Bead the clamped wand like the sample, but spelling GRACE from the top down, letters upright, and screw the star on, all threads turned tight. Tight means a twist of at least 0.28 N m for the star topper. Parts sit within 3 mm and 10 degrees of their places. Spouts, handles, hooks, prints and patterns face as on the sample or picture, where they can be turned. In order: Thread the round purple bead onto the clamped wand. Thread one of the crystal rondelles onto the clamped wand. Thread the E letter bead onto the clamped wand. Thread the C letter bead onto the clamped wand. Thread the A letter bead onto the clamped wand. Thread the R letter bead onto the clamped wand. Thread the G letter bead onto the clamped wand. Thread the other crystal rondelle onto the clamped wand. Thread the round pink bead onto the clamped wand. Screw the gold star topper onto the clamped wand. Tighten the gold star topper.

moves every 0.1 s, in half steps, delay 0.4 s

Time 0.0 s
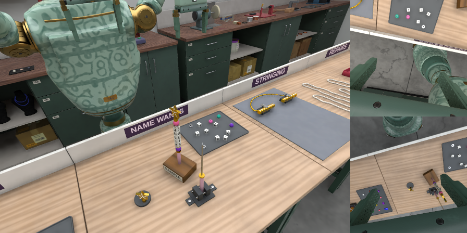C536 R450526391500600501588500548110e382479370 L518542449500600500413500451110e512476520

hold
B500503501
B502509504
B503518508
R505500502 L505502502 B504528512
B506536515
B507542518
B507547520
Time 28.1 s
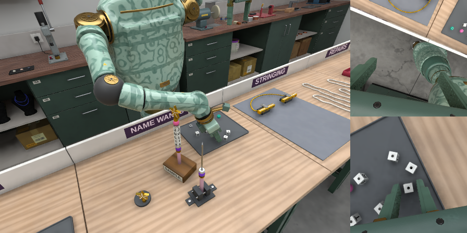C536 R539636399540591512528501404015e452560377 L574542493500600500423500436110e556476562

hold
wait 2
R500488500
R497474499
R497454499
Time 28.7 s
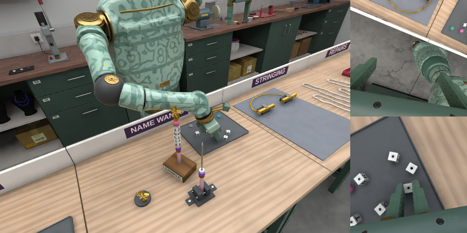C536 R539636399540591512528501404015e452560377 L574542493500600500423500436110e556476562

R499434498
R499414492
R496400484500498500500
R493398470e485432478
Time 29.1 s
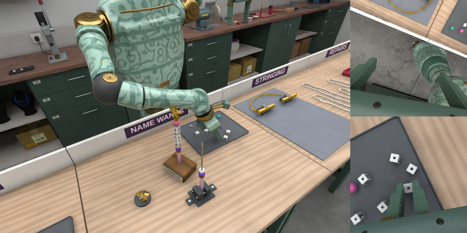C536 R539630399540591512528501404015e452557376 L574542493500600500423500436110e556476562

R491402459501496502500
R487410443501494502500
R484422429500494500500
R479432420500492500500
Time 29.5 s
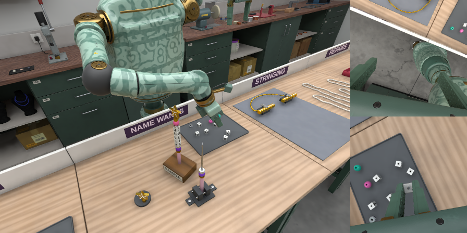C536 R539610395540591512528500404015e449544371 L574542493500600500423500436110e556476562

R475440415500492500500
R469448411500490500500
R465454411500488500500
R462456409500488500500
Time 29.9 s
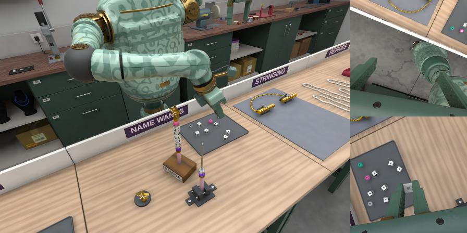C536 R535592380539591514533501406015e443534368 L574542493500600500423500436110e556476562

R458460409498488501500
R454466410498488501500
R451474414500488500500
R451484424500490500500
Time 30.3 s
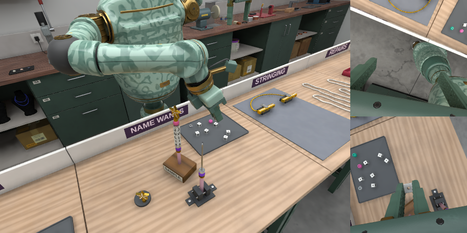C536 R528582360538591518541501409015e437529366 L574542493500600500423500436110e556476562

R456496439498494501500
R468500460498496501500
R479500478
R490500491
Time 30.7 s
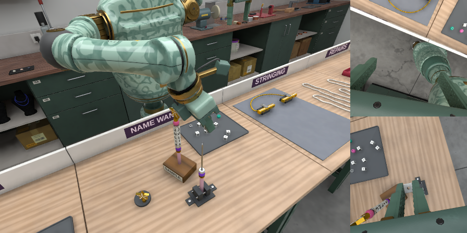C536 R517576341537590522548501412015e436526366 L574542493500600500423500436110e556476562

hold
hold
hold
hold
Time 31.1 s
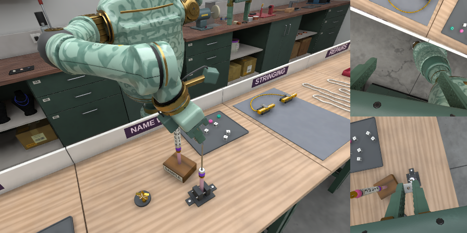C536 R512576335536591522550501413015e435525366 L574542493500600500423500436110e556476562

R508502504
R514506508
R514508508
R511510507
R506512504
R501516502
